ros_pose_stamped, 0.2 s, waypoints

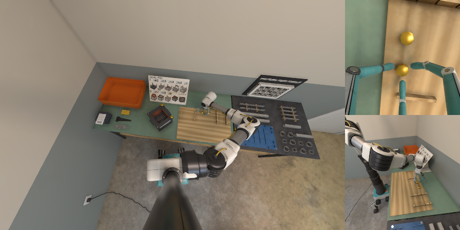R 533 -370 830, -1 0 -100, -84 54 1, 42, tips 0 -28 199, 24 14 200, -24 14 199. Base. Camera 36 -14 1974, 39 -2 -92, -7 -100 -1
pose: {position: {x: 0.5326, y: -0.3695, z: 0.8302}, orientation: {x: 0.482, y: -0.876, z: -0.004, w: 0.003}}
gripper: {position: 0.0424}
thumb: {thumb_x: 0.0000, thumb_y: -0.0277, thumb_z: 0.1995}
index: {index_x: 0.0242, index_y: 0.0136, index_z: 0.1999}
middle: {middle_x: -0.0235, middle_y: 0.0137, middle_z: 0.1994}
base: {forward: 0.0000, left: 0.0000, turn_left: 0.000}

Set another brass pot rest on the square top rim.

pose: {position: {x: 0.5329, y: -0.3695, z: 0.8188}, orientation: {x: 0.482, y: -0.876, z: -0.002, w: 0.001}}
thumb: {thumb_x: 0.0000, thumb_y: -0.0278, thumb_z: 0.1995}
index: {index_x: 0.0242, index_y: 0.0137, index_z: 0.1998}
middle: {middle_x: -0.0234, middle_y: 0.0142, middle_z: 0.1994}
base: {forward: 0.0001, left: -0.0002, turn_left: 0.000}
